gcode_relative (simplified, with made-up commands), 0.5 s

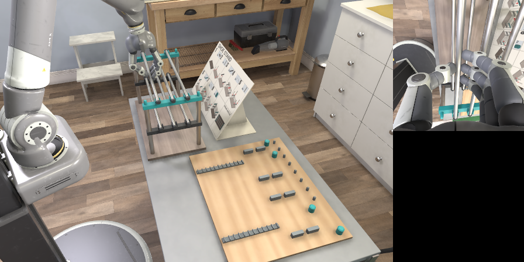R 540 212 287, 13 -4 -99, 93 -35 13, 7, tips 0 -16 174, 30 14 177, 0 14 177, -30 14 177. Base. Camera 49 -799 900, 45 62 -64, 81 -59 -1

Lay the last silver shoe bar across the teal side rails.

G91 G1 X0.1 Y0.1 Z-6.3 A-0.3 B0.0 C0.0 S0.0
